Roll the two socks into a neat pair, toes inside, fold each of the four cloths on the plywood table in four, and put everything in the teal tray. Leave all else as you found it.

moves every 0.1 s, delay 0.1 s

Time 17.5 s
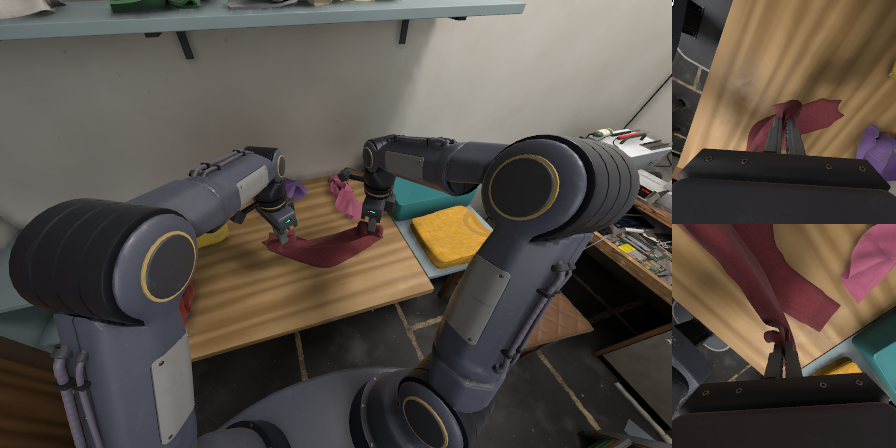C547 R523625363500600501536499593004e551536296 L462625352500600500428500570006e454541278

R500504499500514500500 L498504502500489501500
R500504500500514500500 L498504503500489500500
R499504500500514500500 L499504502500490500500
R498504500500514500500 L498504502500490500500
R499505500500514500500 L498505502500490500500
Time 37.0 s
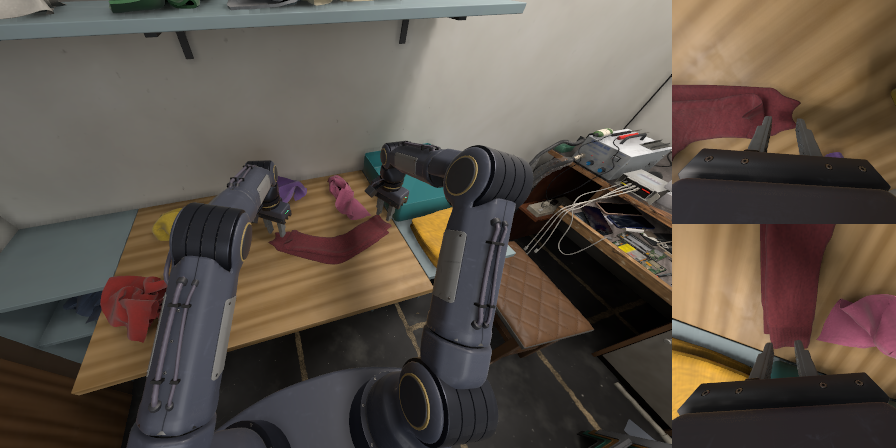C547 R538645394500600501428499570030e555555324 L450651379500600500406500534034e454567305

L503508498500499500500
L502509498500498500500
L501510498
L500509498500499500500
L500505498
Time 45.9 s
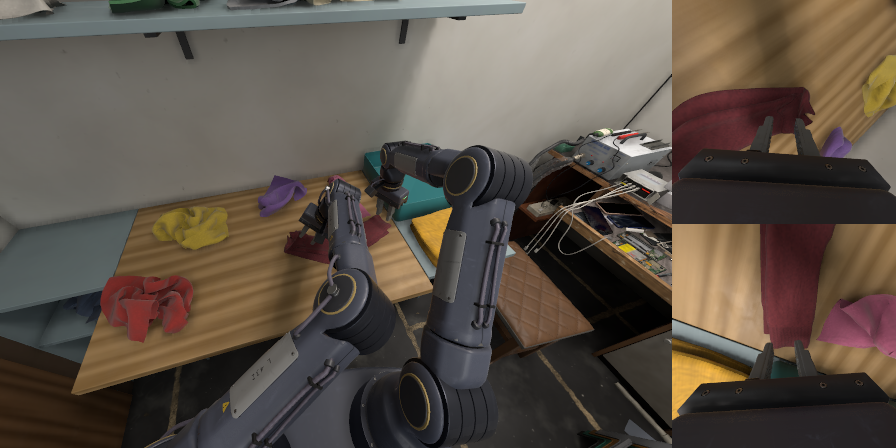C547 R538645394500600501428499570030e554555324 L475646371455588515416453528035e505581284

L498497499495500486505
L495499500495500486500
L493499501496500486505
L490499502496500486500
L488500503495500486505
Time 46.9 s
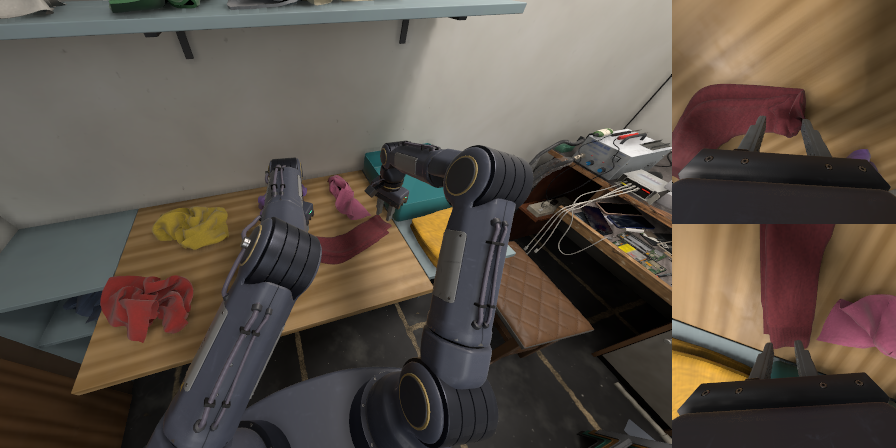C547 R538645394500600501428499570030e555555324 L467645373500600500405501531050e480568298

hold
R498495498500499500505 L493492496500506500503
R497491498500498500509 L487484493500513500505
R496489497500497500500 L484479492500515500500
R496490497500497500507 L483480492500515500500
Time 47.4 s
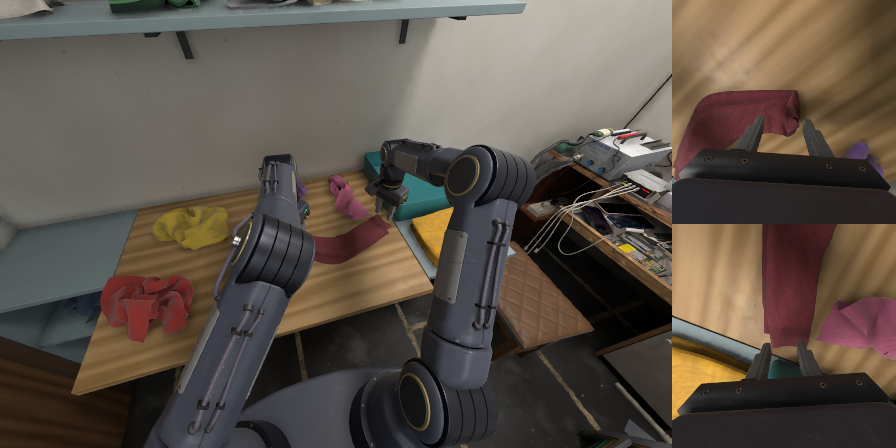C547 R537642394499600501427499568039e555554323 L463640371500600500411501545055e476564296

R494491497500497500500 L483482492500515500500
R493492497500497500505 L483483491500516500505e492489494
R492493496500497500500 L483486491500516500500
R492495496500497500500 L482488491500515500500
R490496495500496499500 L481490490500515500500
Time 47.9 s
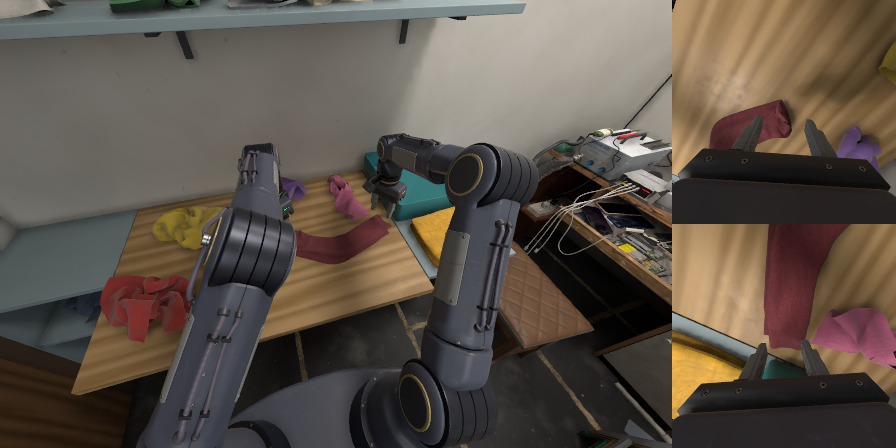C547 R534639393499600500423499564048e554553322 L455632368500600499425501566060e473559293

R488497495500496498500 L481492489500516500500
R485497494499496498500 L480493489500516500500
R482498493499496498500e494501503 L479493489500516500500
R480498492499496498500 L479494488500516500500
R477499491499496497500 L479494487500516500500
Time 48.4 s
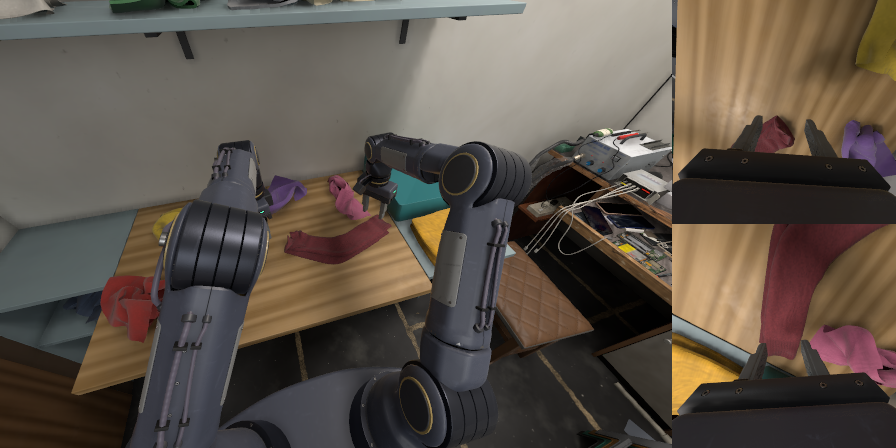C547 R527638390502600499419502558048e552552321 L445629363500600499447501585060e466553289

R475499490499496498500 L478494487500516500500
R474498490499496498500 L478494487500516500500
R473498490499496498500 L478495486500516500500
R471498490499496498500 L478496486500516500500
R471499490499496498500 L478496486500517500500
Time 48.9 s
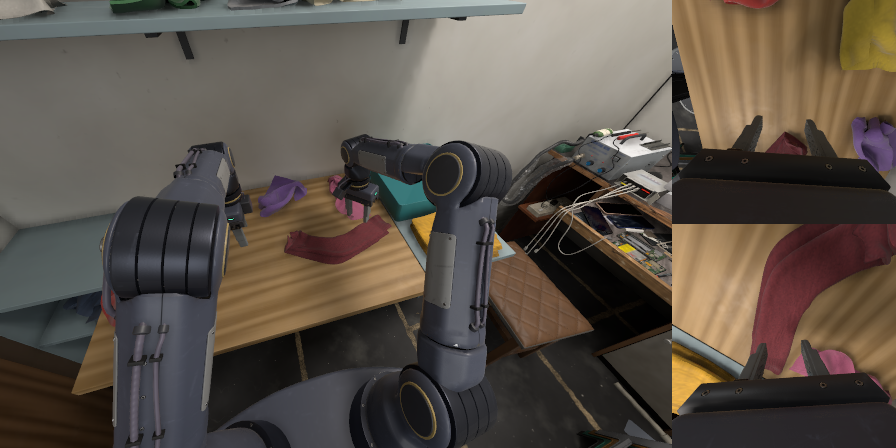C547 R514638385507600498415507552048e545552322 L434626356500600499475501597060e459547285

R471499491499496498500 L479496486500516500500
R472499491499496498500 L479496486500516500500
R473499491499496498500 L480496486500516500500
R474499493499495498500 L481496487500516500500e489495492
R476499494499496498500 L482497487500516500500
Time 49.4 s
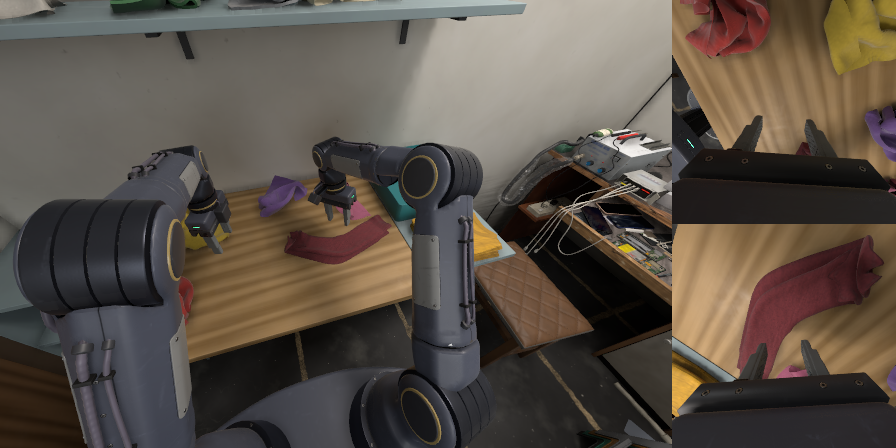C547 R499638381511599496412511545048e537553323 L423624349500600500505500600060e451542280

R477500494499497498500 L482497487500516500500
R477500495499497498500 L483497487500516500500
R477502496499497498500 L484497486500517500500
R478504496499498498500 L484497486500517500500
R478505496499498498500 L485497487500517501500
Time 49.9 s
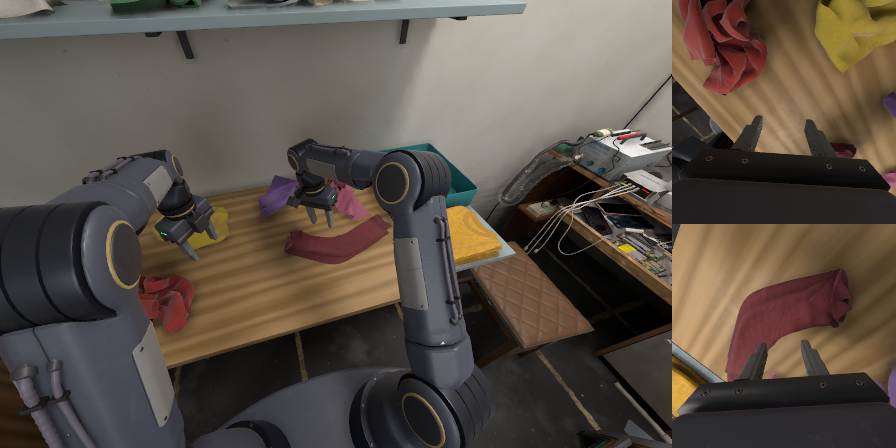C547 R486638379515599495410516540048e527556325 L414623342500600500535500594060e444539275

R479506496499498498500 L485497487500516501500
R478507497499498498500 L485497486500516500500
R478508497499498498500 L485497486500517500500
R479508497499497498500 L486498486500517500500
R480509498499497498500 L487498486500516500500
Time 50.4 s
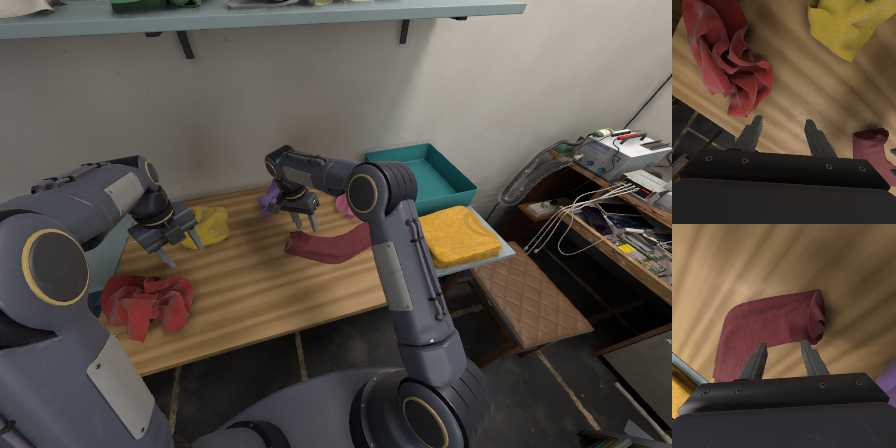C547 R475642377519598494409520536048e517562327 L406622336500600500562500578060e437536269

R479510498499498498500 L487498486500516500500
R479511499499498499500 L487498487500517500500
R479511499499498499500 L487498486500517500500
R481510499499498498500 L489498487500515500500
R489506499 L494499491500509500500
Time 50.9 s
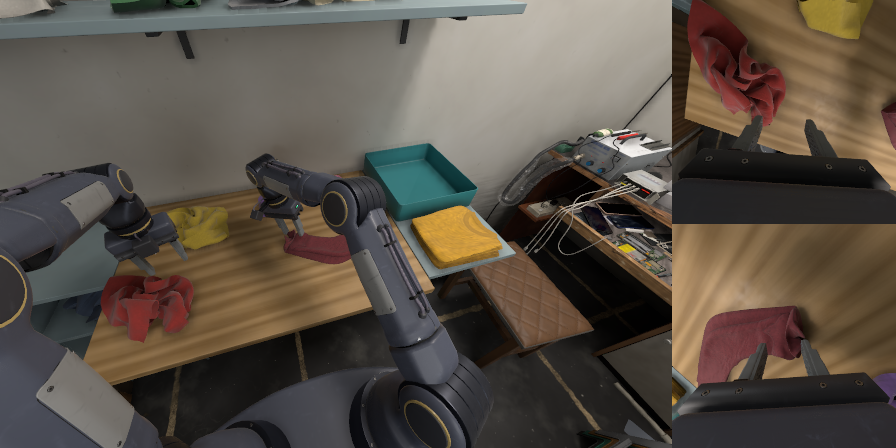C547 R463648377523597492408524531048e506571328 L399621328500600500583500556060e431535262

R497502500500499500500
hold
R501499499
hold
hold
L501499500
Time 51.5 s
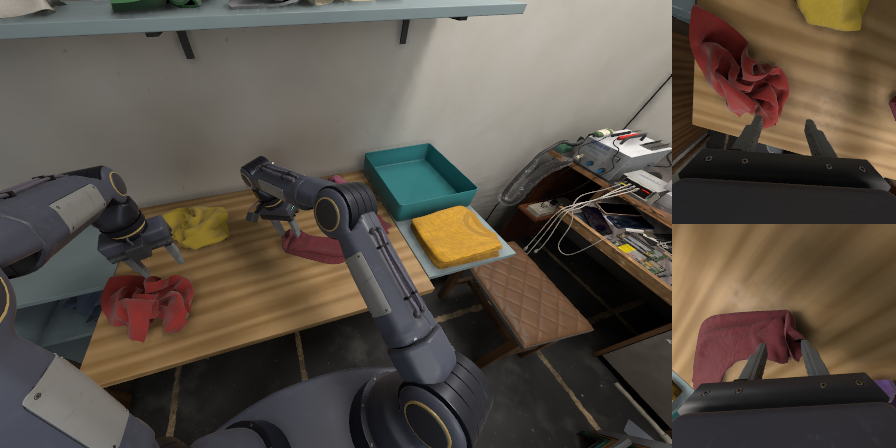C547 R461649377524597492408525530048e503574329 L398621327500600500586500551060e429534261

hold
R502499500
hold
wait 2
R499503499501500501507
R497507500501500503514
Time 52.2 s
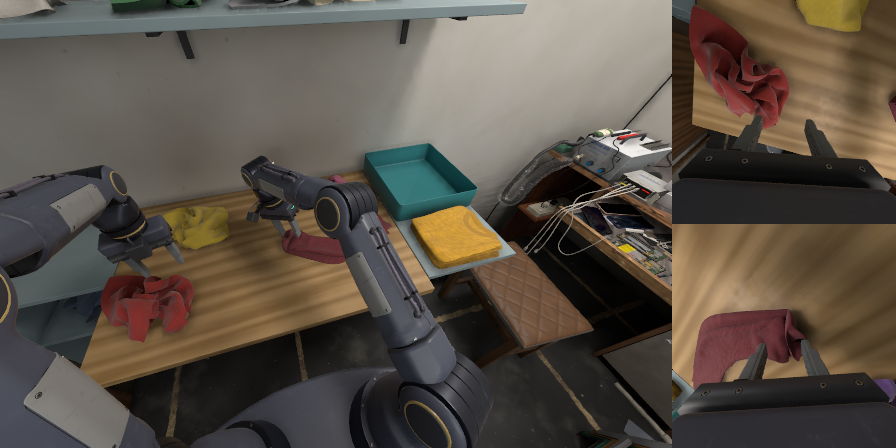C547 R462649377524597492408525530048e503574329 L398621327500600500586500551060e429534261

R498508500501500503500
R499507500501500503500
R500506500
R501505500
R500505500e503505503
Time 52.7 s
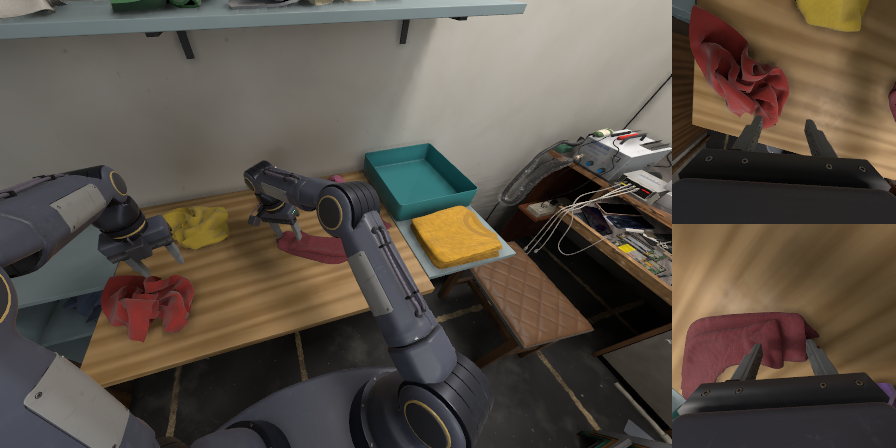C547 R460653377520598494407521531062e504574329 L398621327500600500586500551060e429534261

R500505499
R501505499
R501504499 L501499499
hold
hold
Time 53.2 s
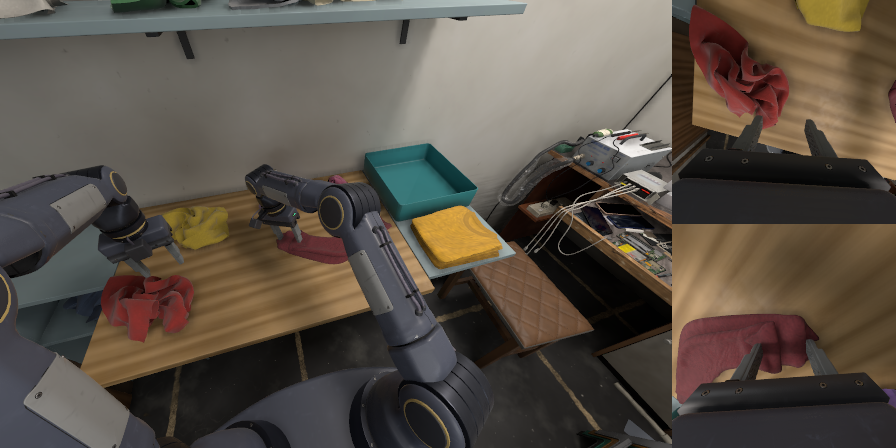C547 R460656377520598494407521531062e505576330 L398621327500600500586500551060e429534261

hold
R502501499500500500496
R504501498
R505501498
R505502498500500500500
R505502498500500500496
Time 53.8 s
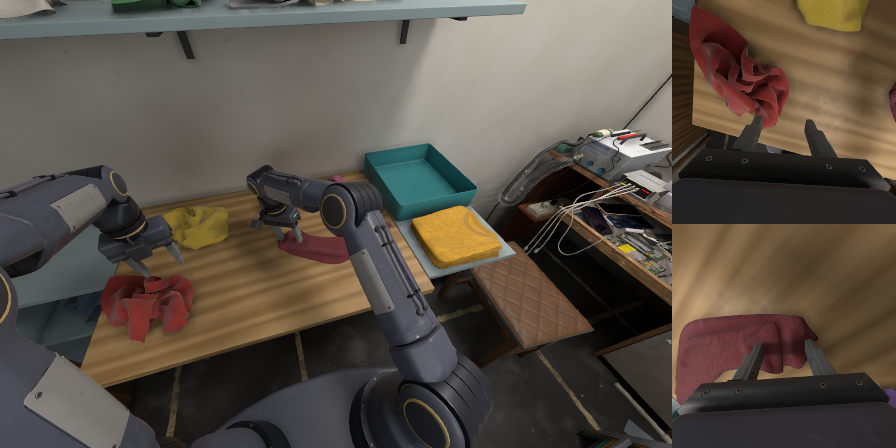C547 R461656377519598494407520531059e506575330 L398621327500600500586500551060e429534261

R506502498
R506502498500500499496
R506502498
R506502497500500499496
R506502497
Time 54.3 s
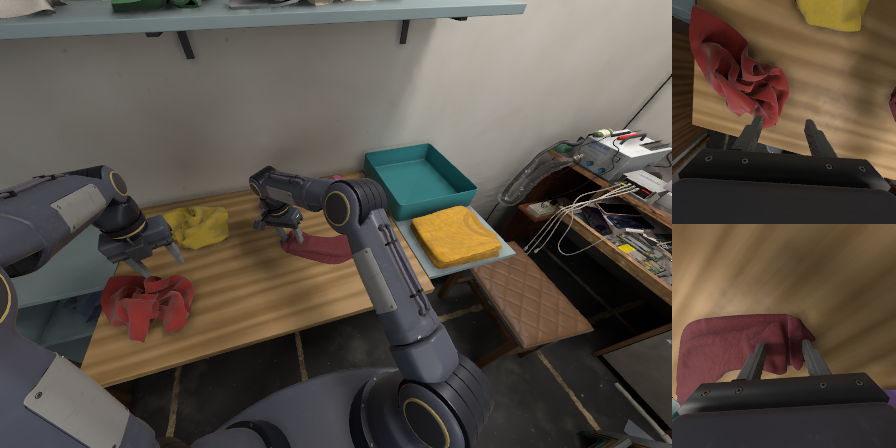C547 R463656377519598495407519530048e507573330 L398621327500600500586500551060e429534261

R506502498499501499496
R506502498
R506502498500500499496
R506503497
R506503497500500500496
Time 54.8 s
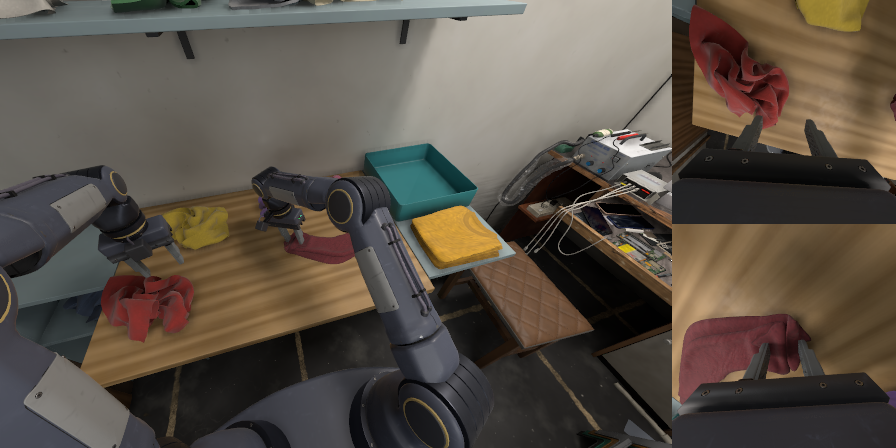C547 R465657376519598495407519531041e509572330 L398621327500600500586500551060e429534261

R506503497
R506503498499500499496
R506503498
R505503498499500499496
R505503498
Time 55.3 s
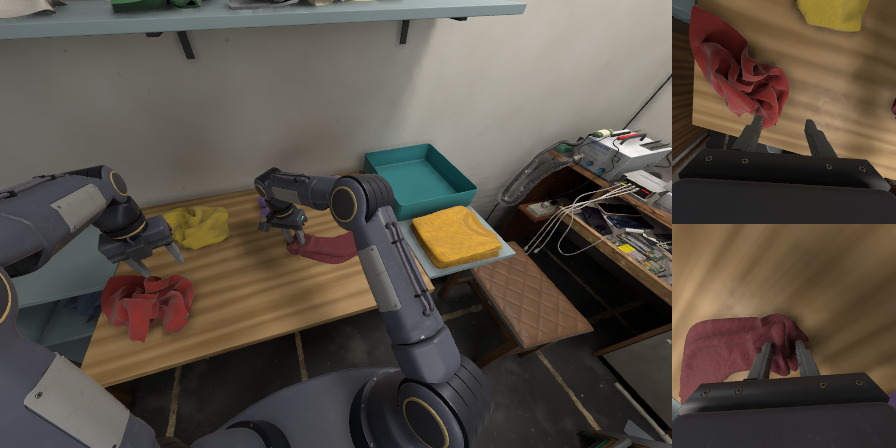C547 R466657376518598494407519531030e510571330 L398621327500600500586500551060e429534261

R505503498500500499496
hold
R503502498500500499496
hold
R502502499499500499496
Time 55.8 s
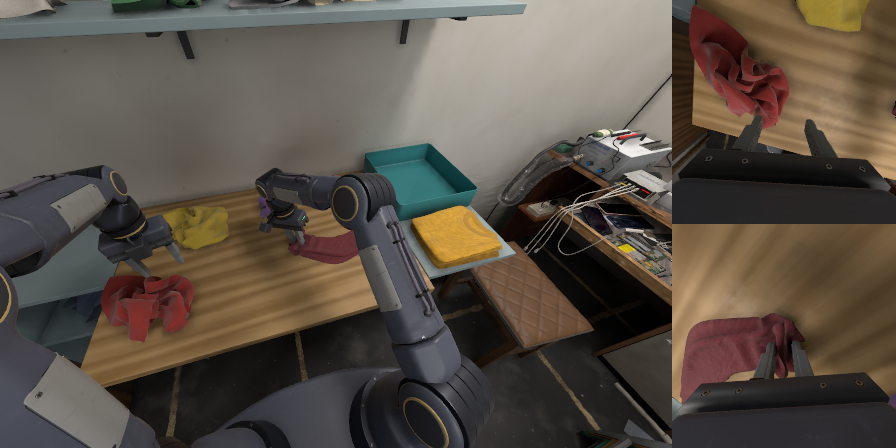C547 R467657375518598495407519531022e511570330 L398621327500600500586500551060e429534261

hold
R502502499500500500496
hold
R502502498500500499496
hold
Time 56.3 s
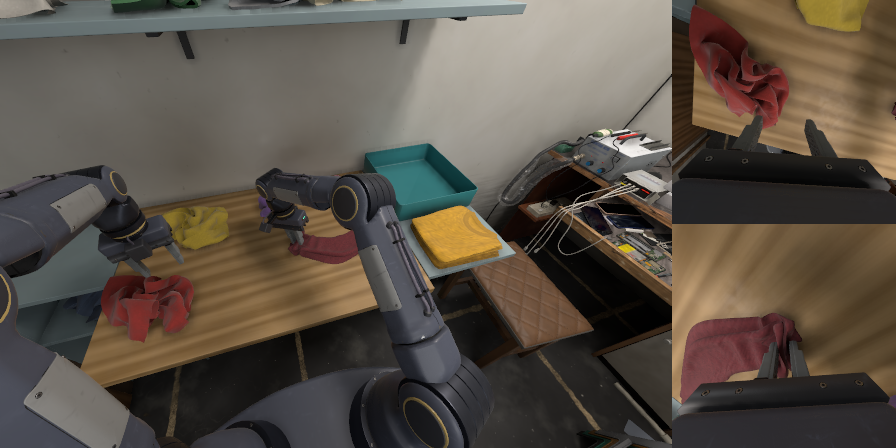C547 R467657375519598494407519531013e511570330 L398621327500600500586500551060e429534261

R501502499500500500497
hold
R502502499499500500497
hold
hold
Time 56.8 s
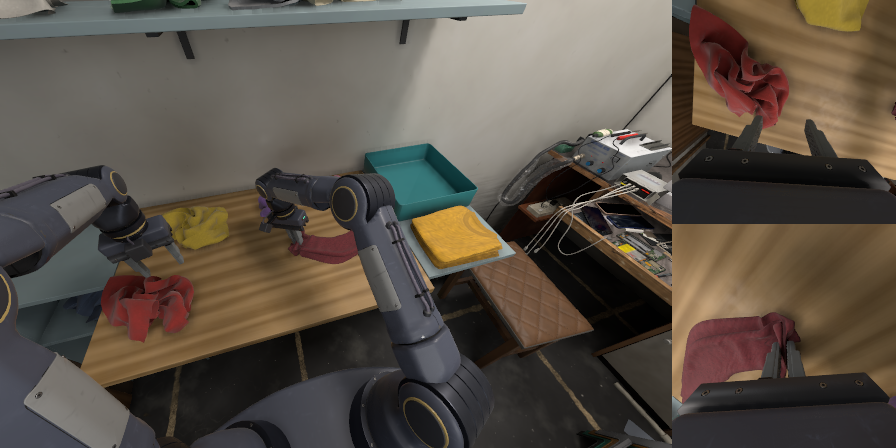C547 R467657375519598494407520530009e510571330 L398621327500600500586500551060e429534261

hold
R501502499500500500497
hold
hold
R501496498502500505500
R502490498504500511500
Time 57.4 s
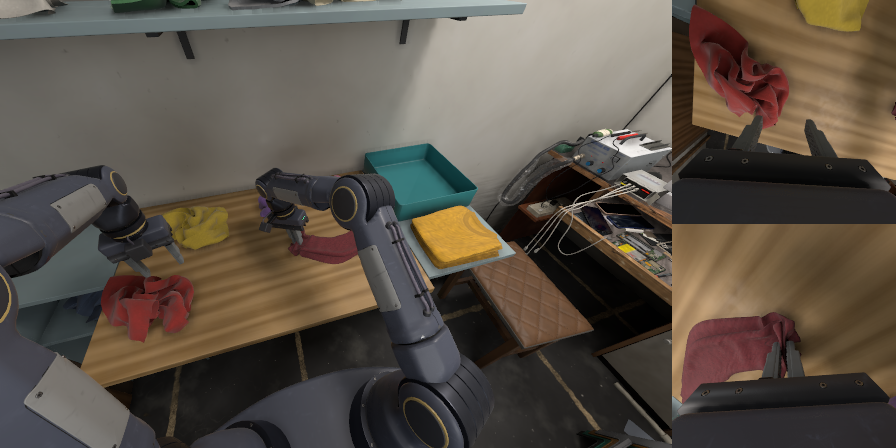C547 R467657375519598494407520530008e510571330 L398621327500600500586500551060e429534261

R502487499505501514500
R502487499505500514500
R503489499505500515500 L501499499
R504490498505500516500
R506490498506500517500
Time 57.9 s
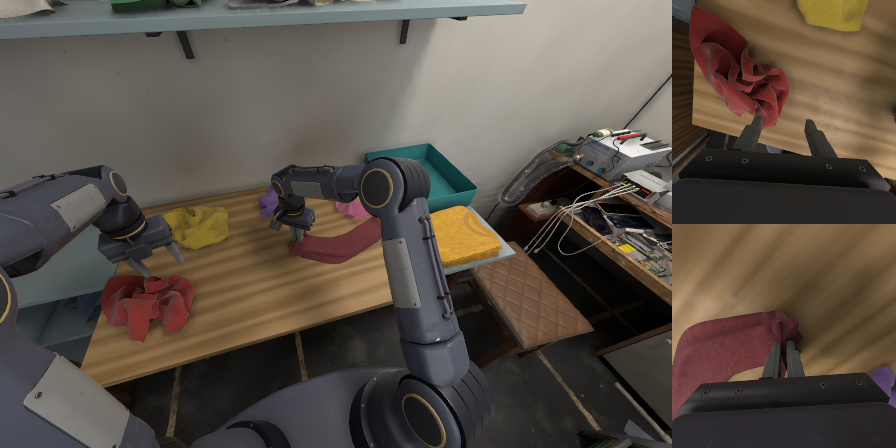C547 R468652375496600502405496531007e524560327 L398621327500600500586500551060e429534261

R507491497506500517500
R508494497505500517500
R508496497505500516500
R507497497505500515500
R507498497505500514500
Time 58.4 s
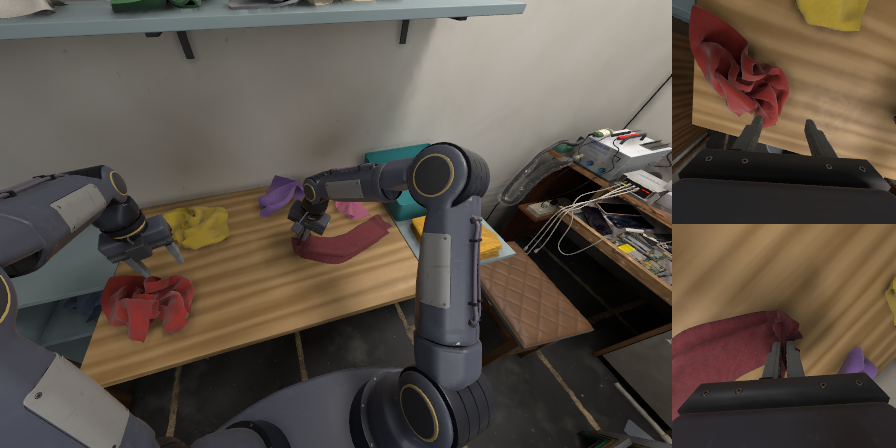C547 R471649374467594511411465530007e542553324 L398621327500600500586500551060e429534261

R507500497505500513500
R507502497504500513500
R507502497504500513500
R507503497504500513500
R507504496504499513500
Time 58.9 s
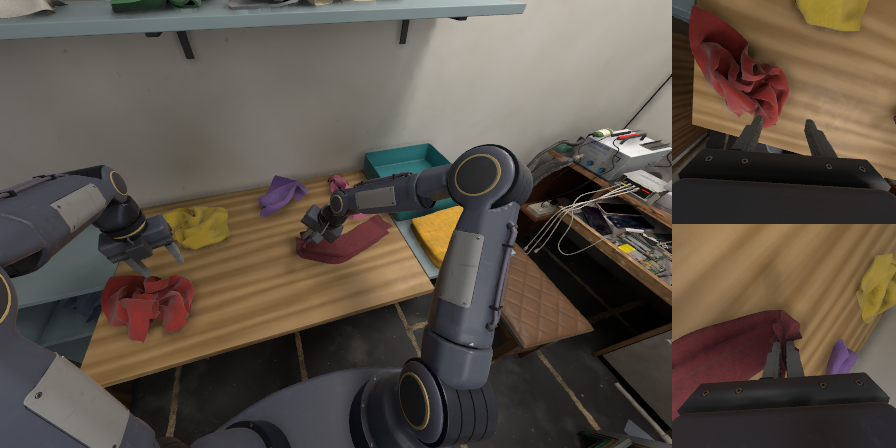C547 R475649373445581519423442526007e558555324 L398621327500600500586500551060e429534261

R507505497504500512500
R505503498503500508500
hold
hold
hold
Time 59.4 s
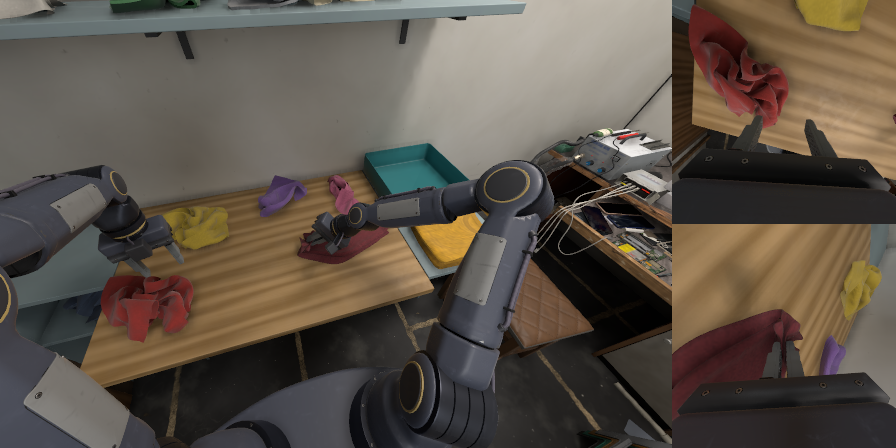C547 R477651372432570522433429522007e571563326 L398621327500600500586500551060e429534261

hold
hold
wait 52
R505499498501500501500
R509500497501500502500
R511501497501500503500
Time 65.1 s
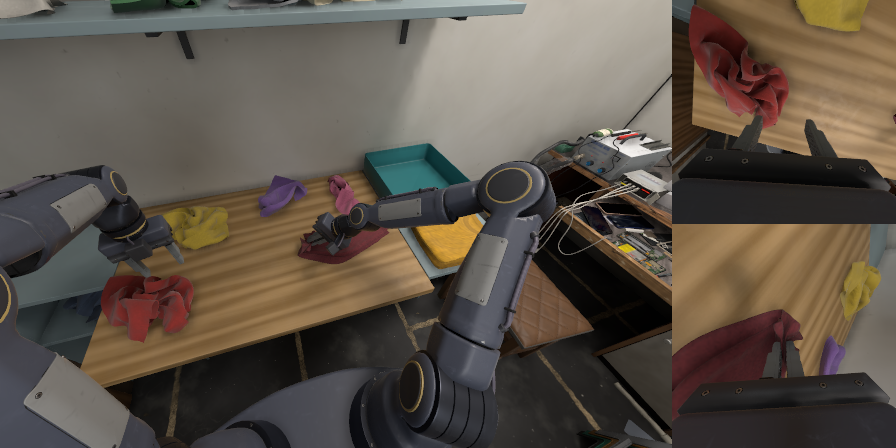C547 R479651371432569523434428522007e574564325 L398621327500600500586500551060e429534261

R510501498
R509502497500500502500
R508502497
R507504497501500501500
R506504498501500501500
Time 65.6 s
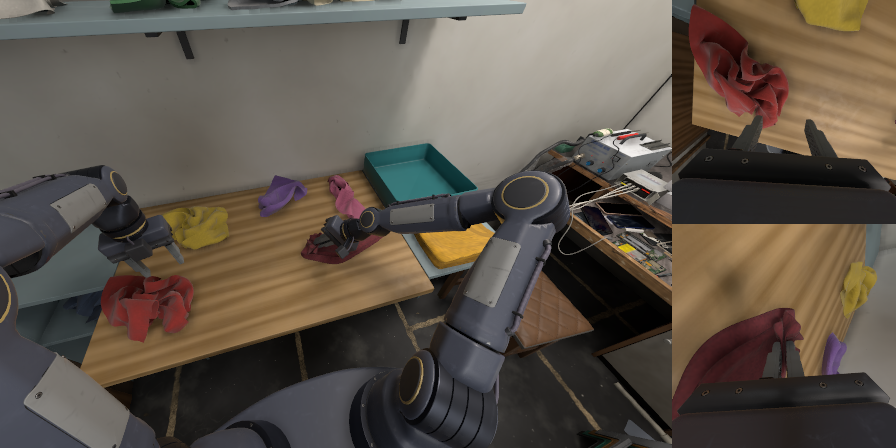C547 R483652370430567523436426521007e580568324 L398621327500600500586500551060e429534261

hold
R501500499
hold
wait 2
R498499500500500500503
R497499500500500500509
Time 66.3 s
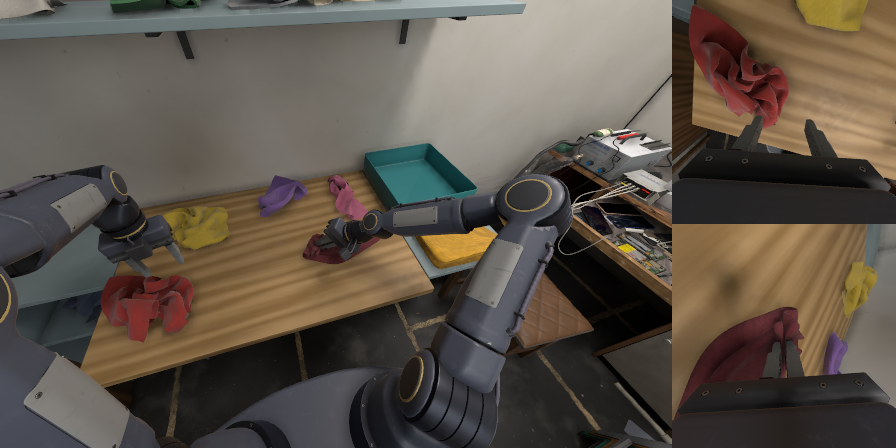C547 R484653370429566523437425521007e581569324 L398621327500600500586500551060e429534261

R497498500
R498497500500500500511
R499496500
R500496499
R503494498
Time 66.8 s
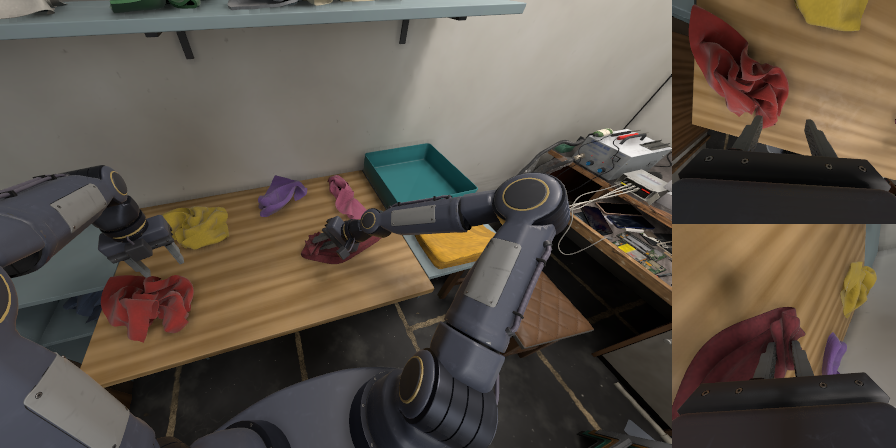C547 R483652371429567523437425521022e580568324 L398621327500600500586500551060e429534261

R508492496
R512490495
R515489494
R513489495
R510490495500500499506
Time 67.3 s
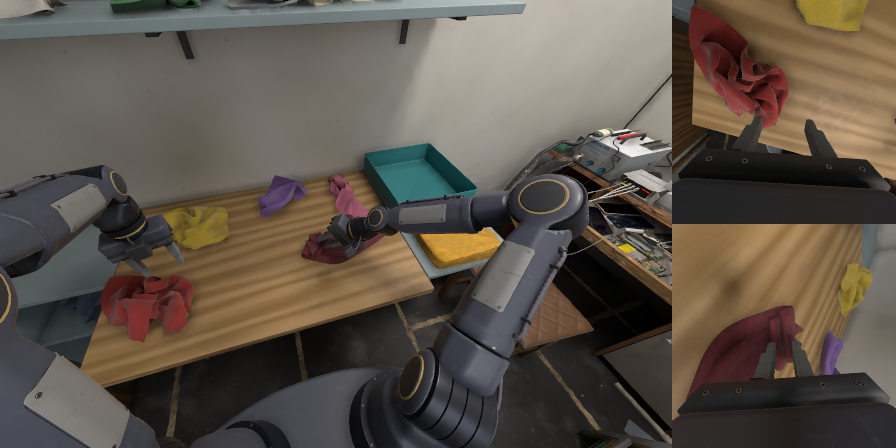C547 R488648369429567523437425521022e584566320 L398621327500600500586500551060e429534261

R505491497498500495500
R501492499497500490511
R499492500496500488500
R500492500496500487512e472478496
R501493500496500487500e474483497
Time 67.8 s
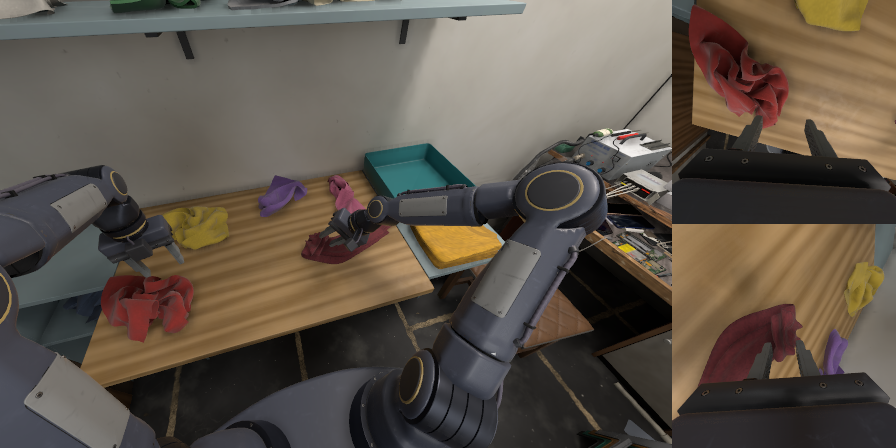C547 R490644368439577520427436524039e575554315 L398621327500600500586500552060e429534261

R500493500496500487506e475486498
R499495499495500487500
R499496500495500487504
R499498500496500486500
R497499501496500486503
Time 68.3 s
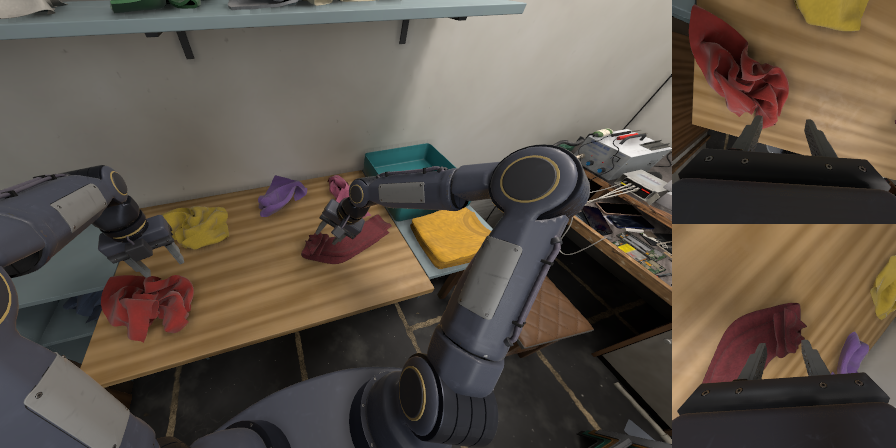C547 R490641369457589514415455528050e565549314 L398621327500600500586500551060e429534261

R494500501496500486500
R492500502495500486504
R490500502495500486500
R489500503496500486504
R487500503496500486500
